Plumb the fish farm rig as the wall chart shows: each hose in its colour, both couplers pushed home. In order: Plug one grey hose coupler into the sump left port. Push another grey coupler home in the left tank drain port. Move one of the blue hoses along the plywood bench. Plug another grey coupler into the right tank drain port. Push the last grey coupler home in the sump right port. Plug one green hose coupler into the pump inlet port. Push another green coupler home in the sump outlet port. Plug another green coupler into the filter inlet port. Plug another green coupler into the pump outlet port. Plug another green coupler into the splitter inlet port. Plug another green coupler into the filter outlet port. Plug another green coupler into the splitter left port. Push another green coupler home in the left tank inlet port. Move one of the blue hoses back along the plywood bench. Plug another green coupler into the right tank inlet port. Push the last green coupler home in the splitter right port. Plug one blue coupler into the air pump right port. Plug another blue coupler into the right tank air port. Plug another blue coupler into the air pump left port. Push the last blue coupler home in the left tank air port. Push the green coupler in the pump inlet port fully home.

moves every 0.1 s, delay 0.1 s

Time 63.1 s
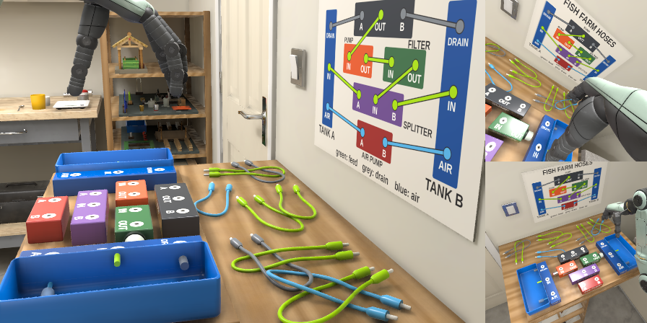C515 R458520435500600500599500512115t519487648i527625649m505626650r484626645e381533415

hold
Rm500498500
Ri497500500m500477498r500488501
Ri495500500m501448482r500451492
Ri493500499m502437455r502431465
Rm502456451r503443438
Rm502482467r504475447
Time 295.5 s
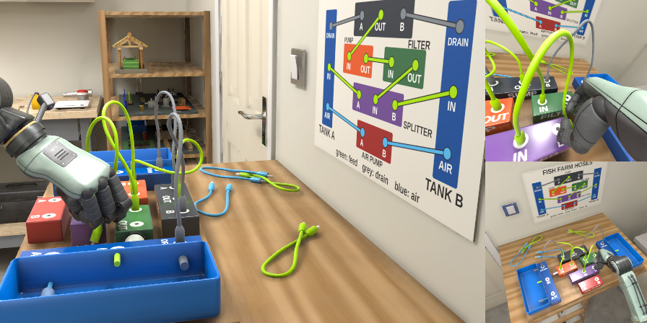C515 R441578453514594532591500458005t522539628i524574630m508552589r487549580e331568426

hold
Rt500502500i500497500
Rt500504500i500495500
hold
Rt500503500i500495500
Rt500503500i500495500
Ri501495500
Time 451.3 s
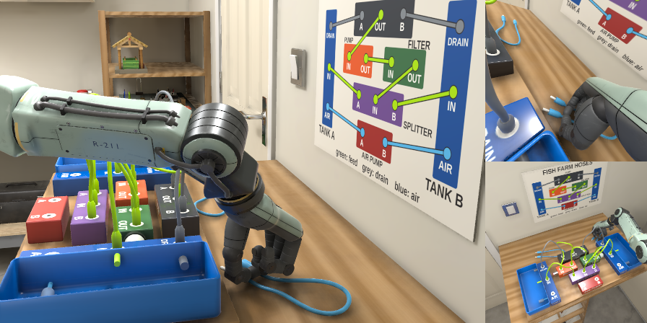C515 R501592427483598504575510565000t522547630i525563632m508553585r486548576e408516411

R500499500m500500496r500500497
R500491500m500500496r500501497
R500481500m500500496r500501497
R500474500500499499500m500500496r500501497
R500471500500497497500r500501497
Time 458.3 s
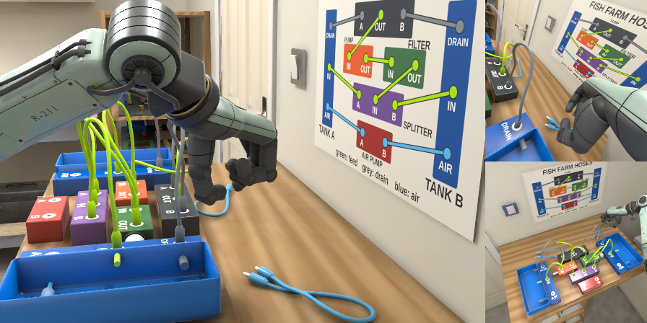C515 R497558417497598521576488564006t522538628i524575631m508553590r486548580e399528402

R516510499502510511500
R511506499501507508500
R505503499500504504500
R502501500
R500500500
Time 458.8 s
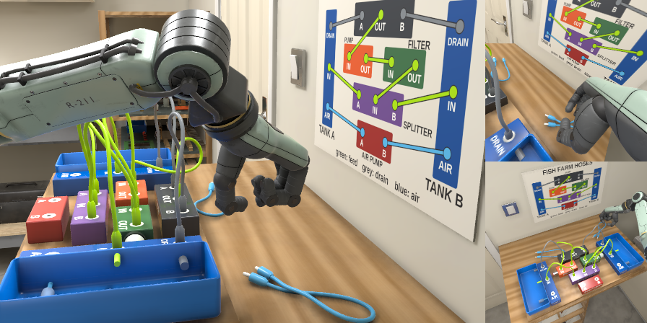C515 R502561417486596524583498556006t522538628i524575631m508553590r486548580e405519402

hold
B501500500
B508500500
B521500500
B530500500
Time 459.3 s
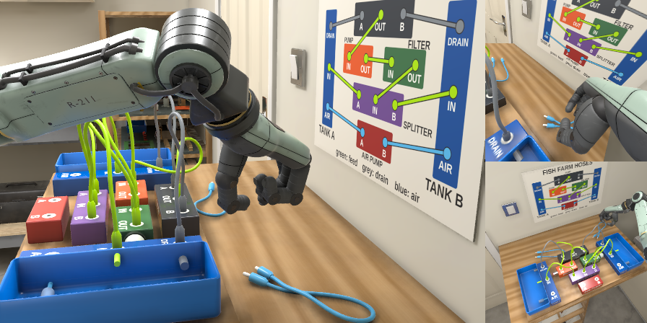C515 R505560418487596524583497555006t522538628i524575631m508553590r486548580e408520403

B530500500
B521500500
hold
hold
hold
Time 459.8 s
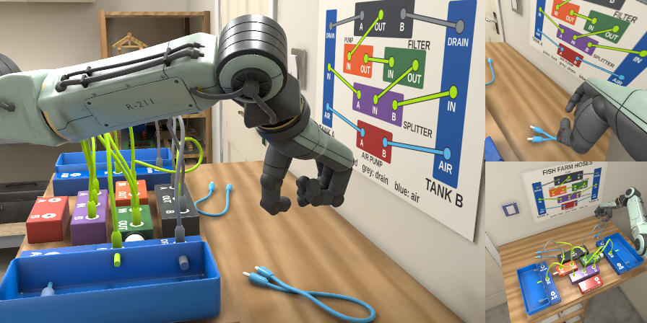C515 R515561420486596524583498556006t522539628i524575631m508553590r486548580e417520405

hold
hold
hold
hold
hold
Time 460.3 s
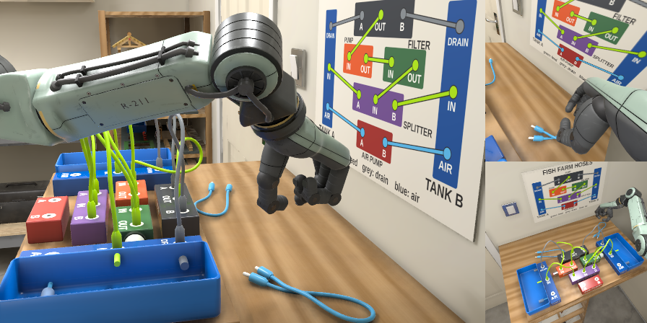C515 R515561420486596524583498555006t522539628i524575631m508553590r486548580e417520405

hold
hold
R501502500
R500506500e500506500
R499513500e500514500
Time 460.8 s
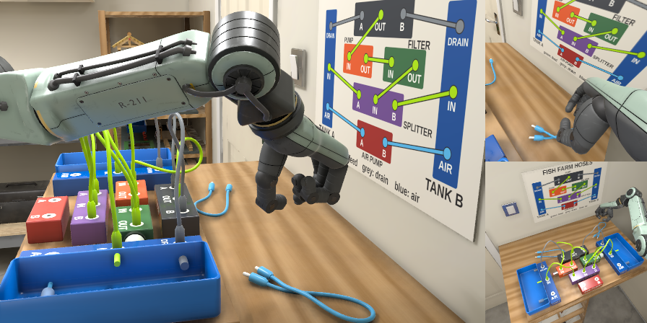C515 R515562420487596524583498555006t522539628i524575631m508553590r486548580e417521405

R500520500e500519500
R501526500e500521500
R501525500e499521500
R500520500e500521500
R499518500e500521500
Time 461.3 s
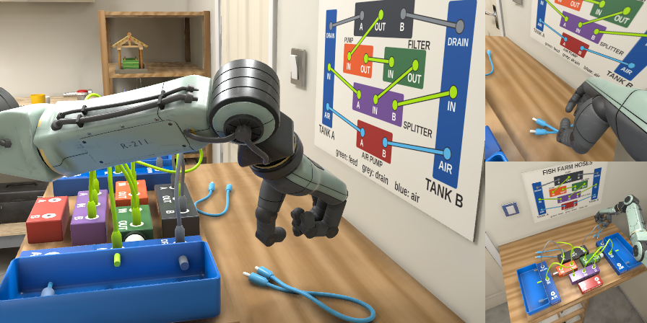C515 R515575420487596524583498555006t522539628i524575631m508553590r486548580e417532405

R499520500e500521500
R500520500e500520500
R500517500e500520500
R500510500e501516500
hold
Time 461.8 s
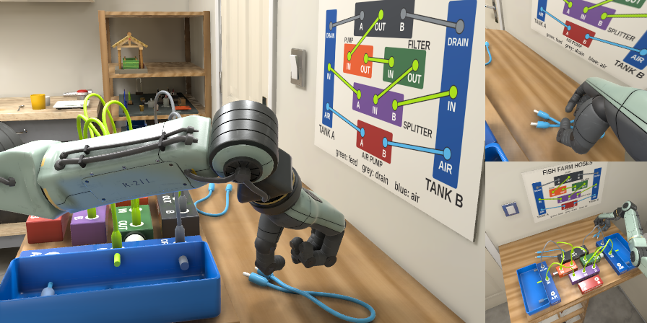C515 R515584420487596524583498555006t522539628i524575631m508553590r486548580e417543405

hold
hold
hold
R496507505501502502500
R492513508503503503500
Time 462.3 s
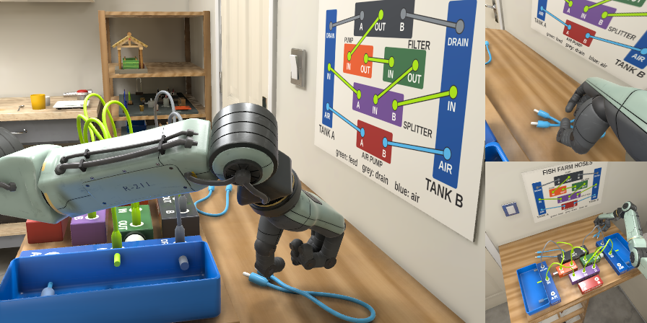C515 R514585421486596525584498554006t522539628i524575631m508553590r486548580e417544405

R492514508503503503500
R494512506502503502500
R497511504
R499510501
R500505500
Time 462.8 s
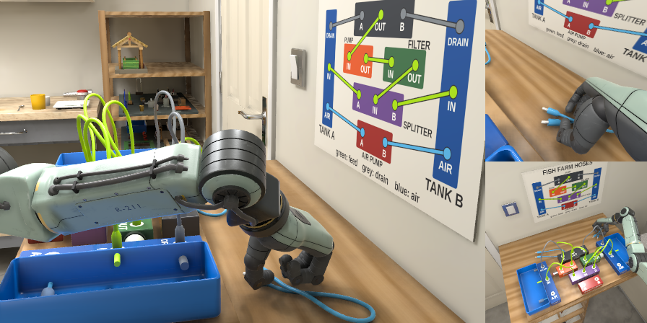C515 R511592424484594529586499551006t522539628i524575631m508553590r486548580e414549407

hold
hold
hold
Rt500502501i501496500
Rt500503501i501495500
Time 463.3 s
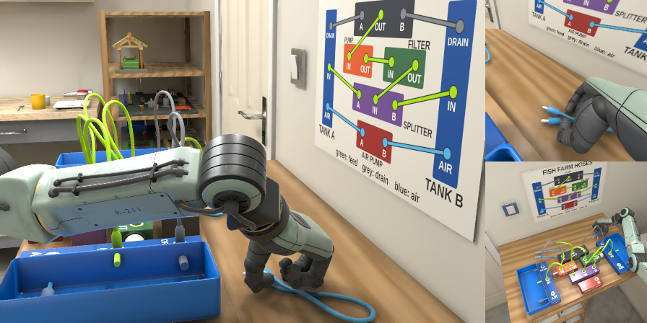C515 R512592424484594529586499551005t522539629i524574631m508553590r486548580e414549407

Rt500503500i501495500
R500501500t500503500i500495500
Rt500503500i500495500
Rt500503500i501495500
Rt500504500i501495499
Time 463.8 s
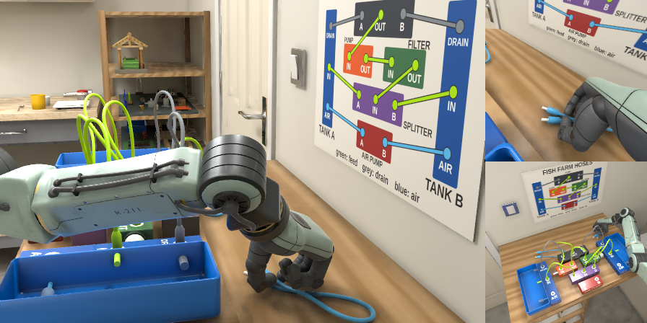C515 R511592424484594529586499551000t522544629i525565631m508553590r486548580e414549407

Rt500504500i501495499
Rt500505500i501495499
Rt500505497i500495497
Rt502515491i503486491m500500497r500500497
Rt504523485i505479484m500499496r500500496
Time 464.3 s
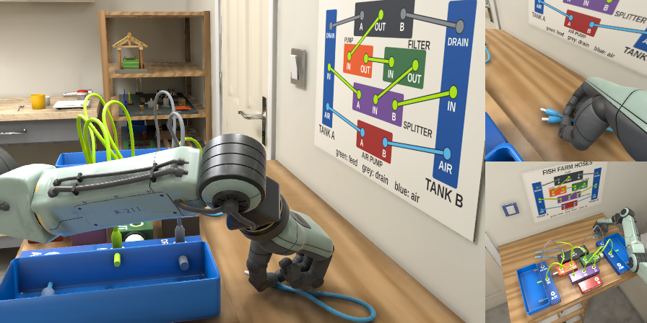C515 R511592424484594529586499551000t522545630i525563631m508553589r486548579e414549407

Rt504526483i505477482m500500496
Rm500500496r500500497
Rm500500496r500500497
Ri505477482m500500496r500500497
Rm500500496r500501497
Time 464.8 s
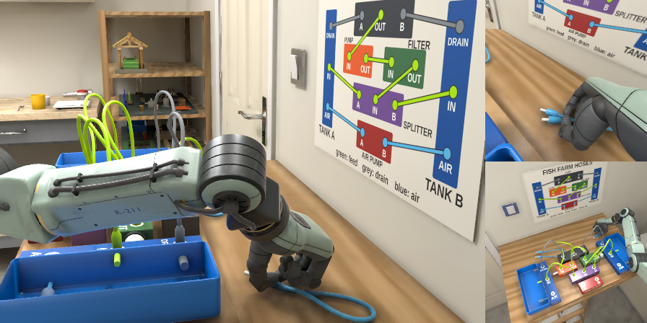C515 R512592424484594529586499551000t522546629i525563631m508553582r486548573e414549407

R500496501m500500496r500501497
R500488500m500500497r500501497
R500480500t504524484i505478483m500501497r500501497
R500475500t503520488i504481487m500501497r500501497
R500476500t502516490i503485490m500501497r500501497
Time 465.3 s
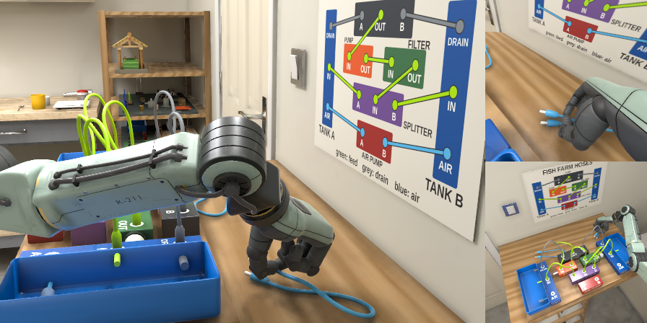C515 R512584424484595529586499551000t522546630i525563631m508554576r486550568e415548407

R500480500t502513492i503488492m500501498r500501498
R500488500r500502499
R500495500r500501500
Rm500500501
Rr500500501
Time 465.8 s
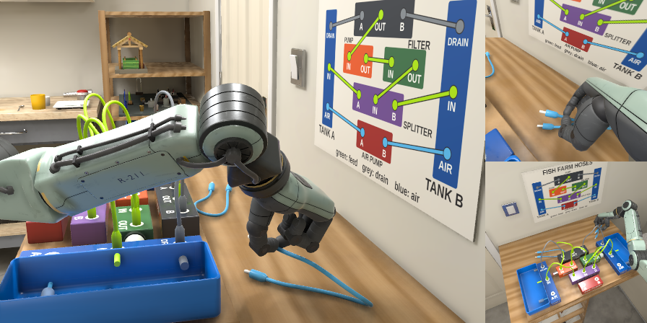C515 R512578424484594529586499551000t522545630i525563631m508554575r486552566e416546406

hold
hold
R500490500
R500480500
R500473500500499499500
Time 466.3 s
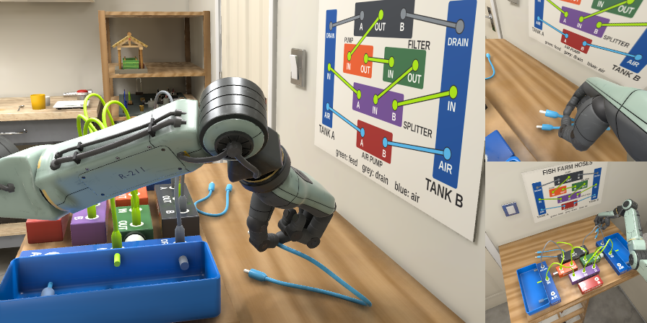C515 R512574424484594529586499551000t522545630i525563631m508554575r486552567e416545406

R500470499500498498500
R503464497501496494500
R507459494502494490500
R509456492502493488500t502513493
R511454491502492487500t502515492i503487491
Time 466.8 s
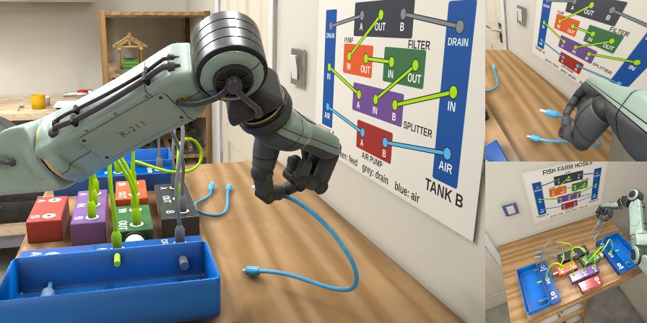C515 R514556422493595529581488557000t522545630i525563631m508554575r486552567e419540404

R511454491503492487500
R510455490503493487500t502517490i503484489
R506458491502493487500t503519488i504482487
R501461493502492487500t503522487i504480486
R492470495499493487500t503524485i504478484
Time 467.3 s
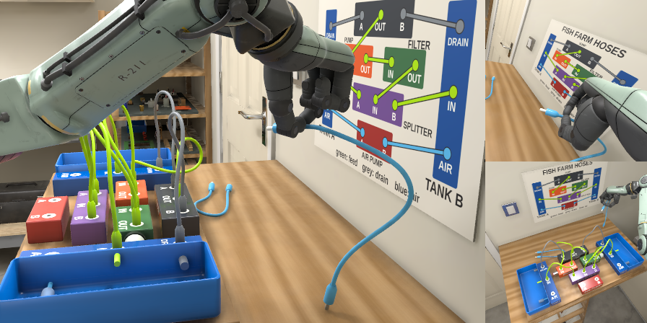C515 R520529417515593534564465568000t522546630i525563631m508554575r486552567e423526396

R483478496497495487500t504526483i505476482
R476484497496495487500t504526482i505476481
R472486497495494487500
R470488496495494487500
R469489496495495487500
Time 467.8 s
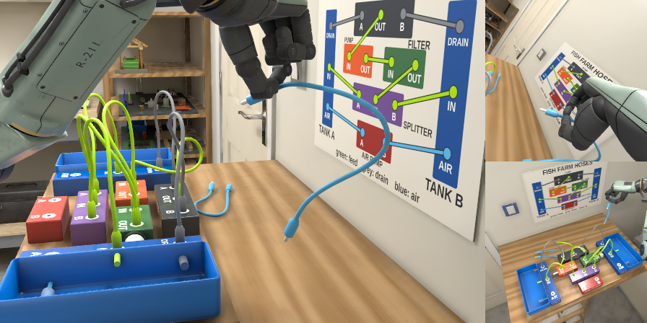C515 R508518414536589529546457578000t522546630i525563632m508554575r486552567e417537394

R467490495495495487500
R466490495495494487500
R466491496495494488500
R466492496495495488500
R465492497495495488500
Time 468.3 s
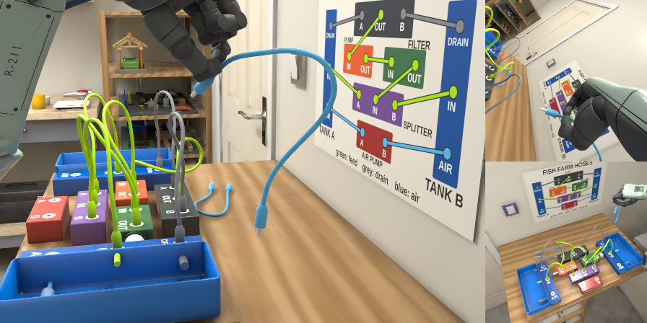C515 R490512412556579524527456586000t522546630i525563632m508554575r486552567e409548390

R464493498495495487500
R463494499495494487500
R463494500495494488500
R462495501495494488500
R461497503495494488500
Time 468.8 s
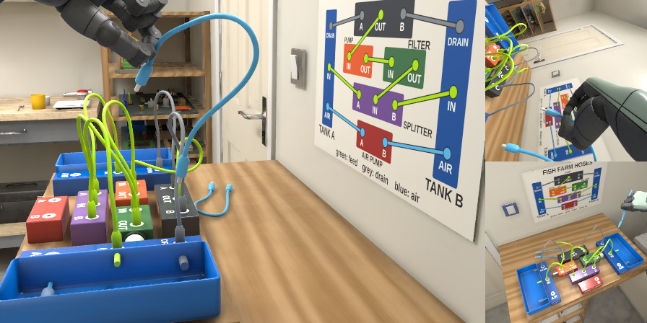C515 R472508411571566523509460591000t522546630i525563632m508554575r486552567e401556387

R460498505495494488500
R458499507495494488500
R457502509495493488500
R457506511495493488500
R458510514495493488500
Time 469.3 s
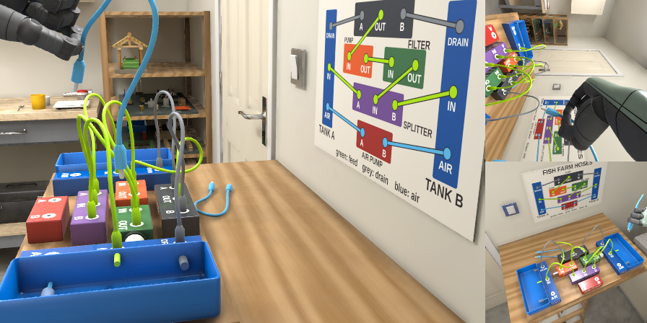C515 R447507415584547525488471595000t523546630i525563632m508554575r486552567e387567384

R461512515495492489500
R472512512496493490500
R483512507497494492500
R493514503498496496500
R499515501
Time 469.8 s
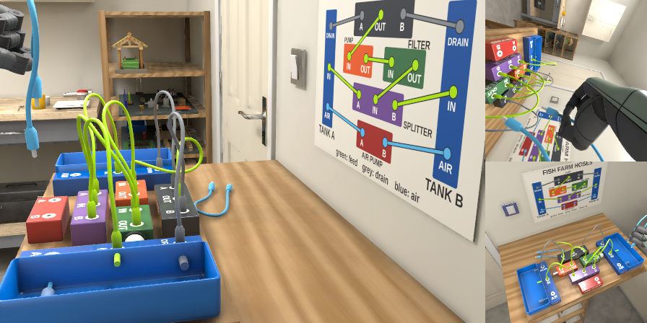C515 R433513421589534532473482595000t523546630i525563632m508554575r486552567e375577388

R500510501t503524484i505477482
Rt503521487i504480485m500500499r500500499
Rt502517490i503484489
R500500499t502513492i503487491
Rt501513492
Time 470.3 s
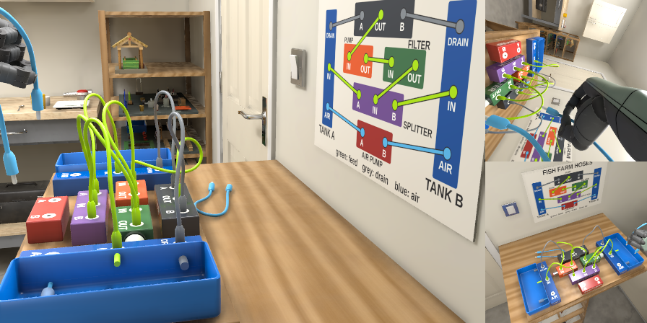C515 R433516421588535532473481594000t523546630i525563632m508554574r486552566e373579390

Rm500500501r500500501
hold
hold
hold
hold
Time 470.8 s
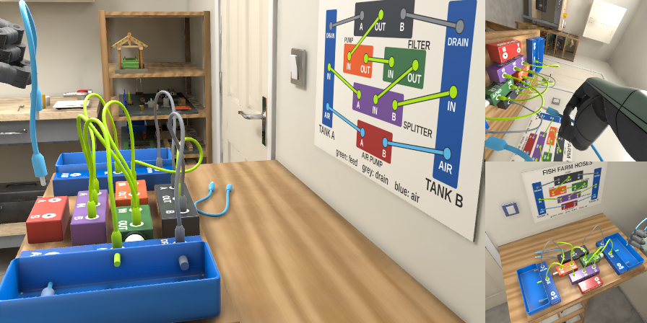C515 R433516421588535532473481594000t522546630i525563632m508554575r486552567e373579390

hold
hold
hold
hold
hold
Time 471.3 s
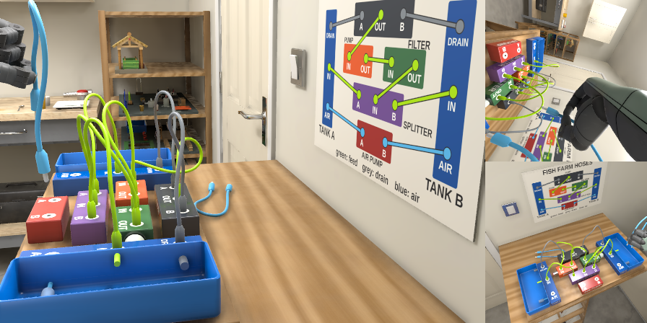C515 R433516421588535532473481594000t522546630i525563632m508554575r486552567e373579390

hold
hold
hold
hold
hold
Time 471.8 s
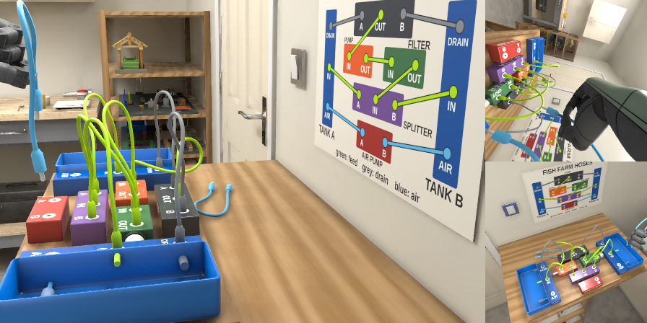C515 R433516421588535532473481594000t522546630i525563632m508554575r486552567e373579390

hold
hold
hold
hold
B498500500
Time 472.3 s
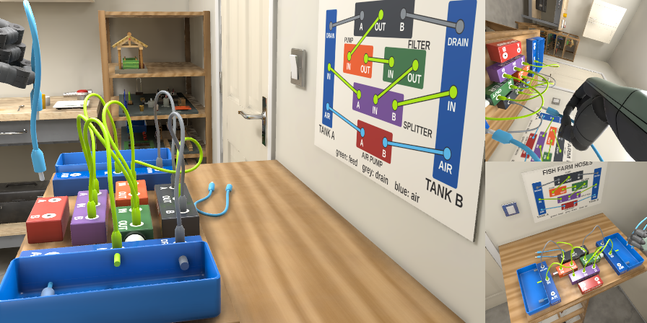C515 R433516421588535532473481594000t522546630i525563632m508554575r486552567e373579390

B491500500
B478500500
B465500500
R495498499500500499500 B456500500
B451500500
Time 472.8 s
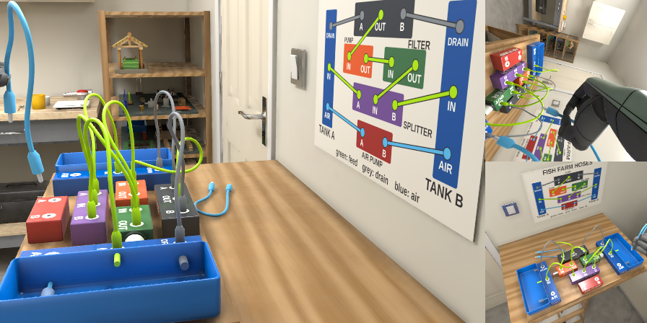C515 R419516418588535532473481594000t522546630i525563632m508554575r486552567e359579387

B450500500
B454500501
B461500501
B471500500
B484500500
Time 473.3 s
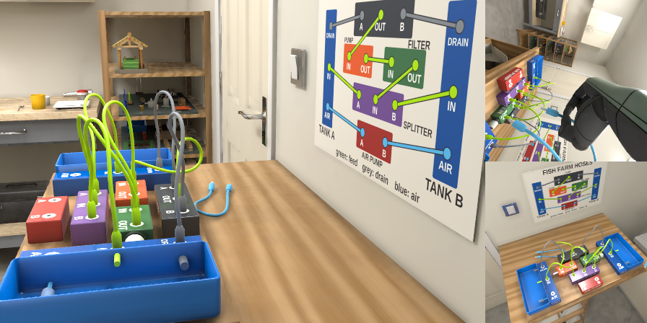C515 R396515412588534532473482594000t522546630i525563632m508554575r486552567e336579382

R503501501
hold
hold
hold
hold
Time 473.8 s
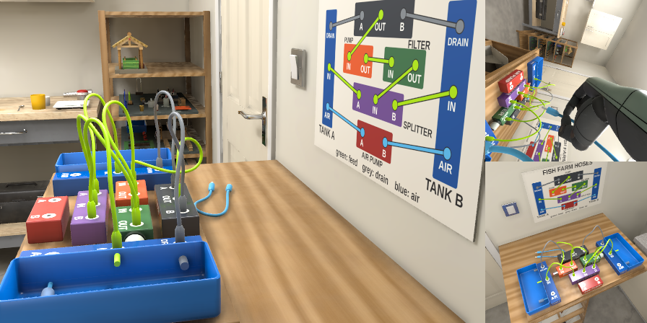C515 R396516413588535532473482594000t522546630i525563632m508554575r486552567e335579381

hold
hold
hold
hold
R507500506499502501500
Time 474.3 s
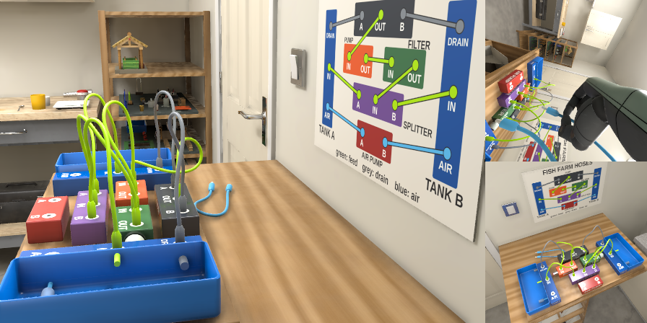C515 R396516412588534532473482594000t522546630i525563632m508554575r486552567e335579381

R517502513498505502500
R526503520497508503500t502515492i503486490
R532504525496510504500t502517490i504483488
R533504528495511504500t502519488i504481486
R532503529495512504500t503522486i505479484
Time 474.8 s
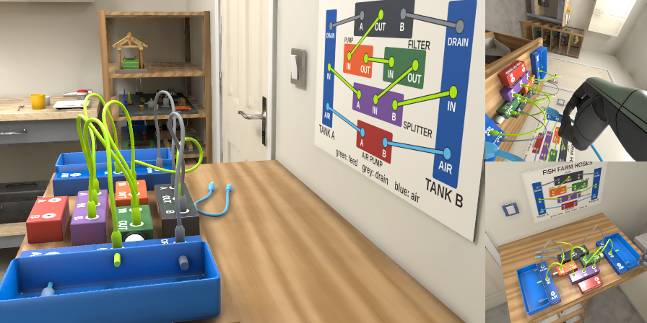C515 R409518421589541518486486598000t523546630i525563632m508554575r486552567e343577389

R530503529496513503500t504525484i506477482
R527503529496513502500t504526482i506476480
R522503529495514502500
R517503528495514501500
R513503527496514500500
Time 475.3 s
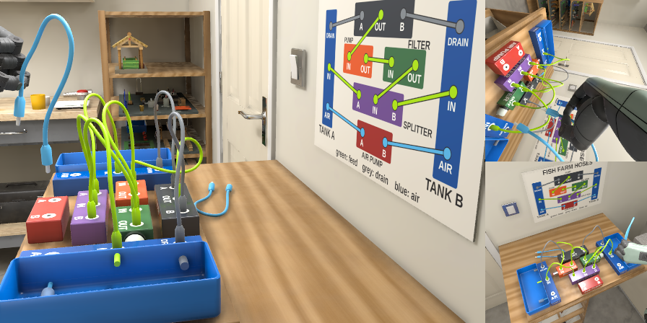C515 R425521437587547490514495599000t522546630i525563632m508554575r486552567e354574413

R508502525497514499500
R503502524497514498500
R498502523496514498500
R495502523496514497500
R491502522497514496500
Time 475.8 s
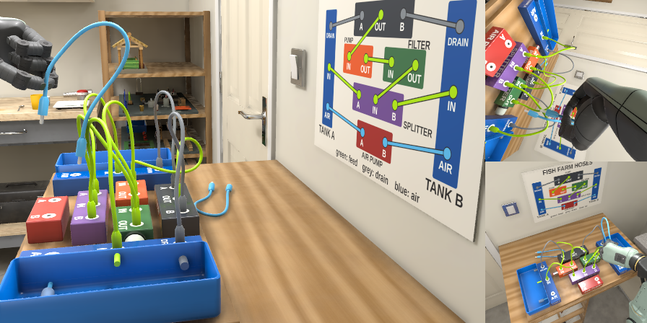C515 R426522449582544464540500592000t522546630i525563632m508554575r486552567e350575435

R488503520496515495500
R487502518496515495500
R486502517496515495500
R487502514496515494500
R489502512496514494500
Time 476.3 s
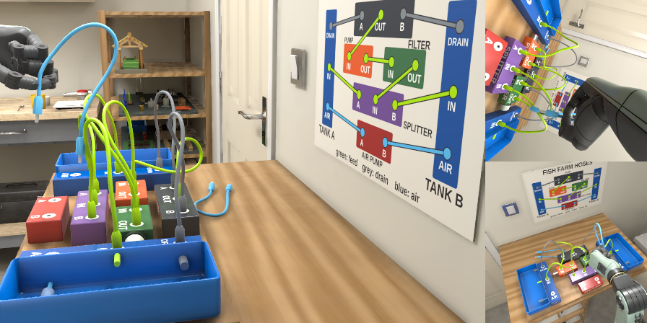C515 R419523458572534439564501577000t522546630i525563632m508554575r486552567e336579450

R493512508496511495500
R497525504497507497500
R500537501499504498500t504525483i505476482
R500545499t504522486i505480485
R500545499t504523485i505479484
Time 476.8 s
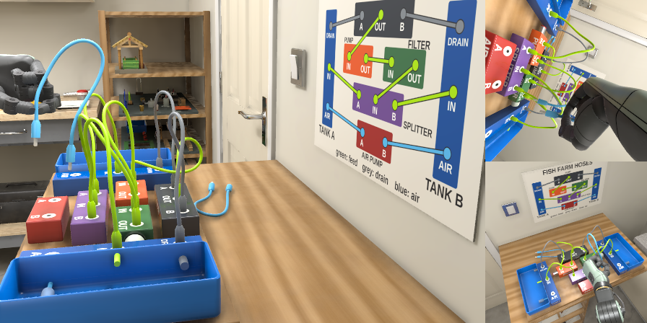C515 R417535459565528429574500568000t522546630i525563632m508554575r486552567e325585447

R500540500t503521487i504481486
R500534501t503521486
R499529500t503517490i504484489m500500499r500500499
R500525500t502514492i503487491
R500519500
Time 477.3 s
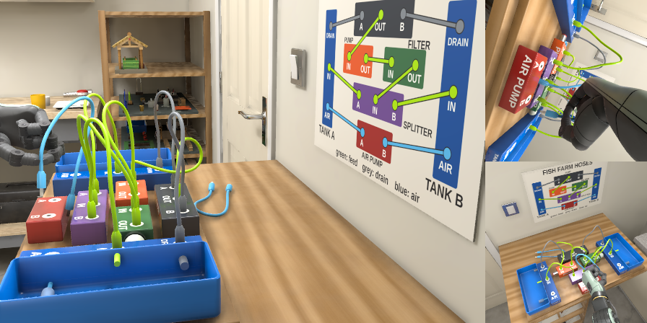C515 R417555459565527429573500568000t522546630i525563632m508554575r486552567e312591435

R500512500m500500501
Rr500500501
hold
hold
R500500500502500500500
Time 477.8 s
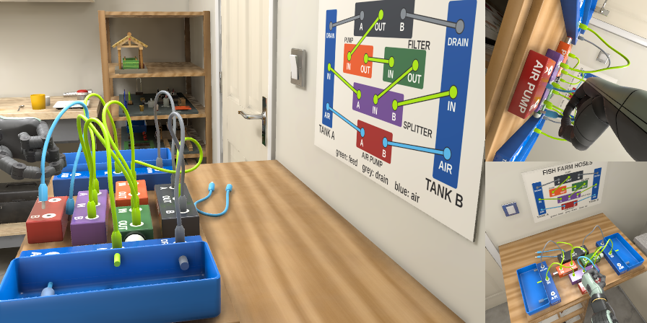C515 R417560459565528430573500568000t522546630i525563632m508554575r486552567e309592432

R500501500504501500500
R501502499505501500500
R501502499505501500500
R501501499505501500500
R501501500505501500500
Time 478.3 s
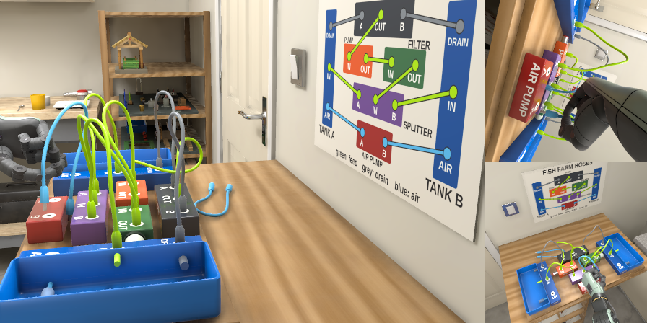C515 R417561459564534431574494567000t522546630i525563632m508554575r486552567e309592432

R501501500505501500500
R501502500504501500500
R501502500504501500500
R501501499504501500500
R500500499503501500500
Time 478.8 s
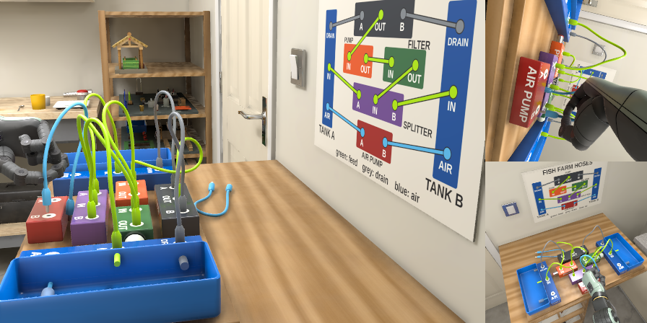C515 R418562459563539433576489564000t522546630i525563632m508554575r486552567e310592432

hold
hold
R500503501
R500507501501500499500
R500509501
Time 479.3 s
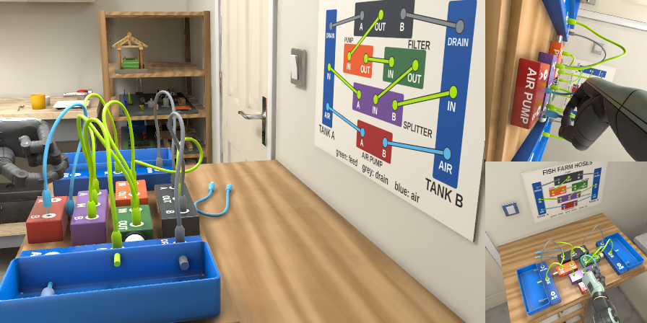C515 R418563459563540433576487564000t522546630i525563632m508554575r486552567e309592431

R500510500
R500512500
R500515500t502516490i503485489
R500515500t503519488i504482487
R501517500t503521487i504480486
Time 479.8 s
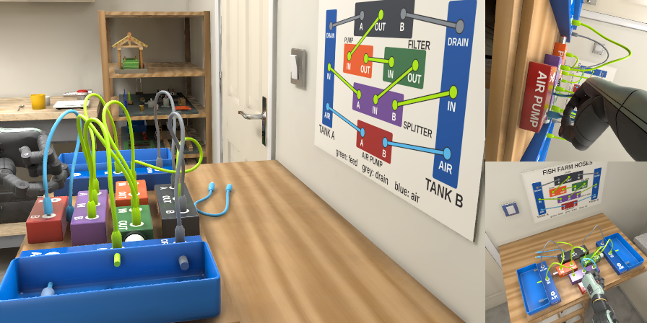C515 R417568459563540433576486564000t522546630i525563632m508554575r486552567e306593429

R502513500t504523485i505478484
R501510500t504525483i505476482
R501504500t505526482i506475481
R502498500
R502499500
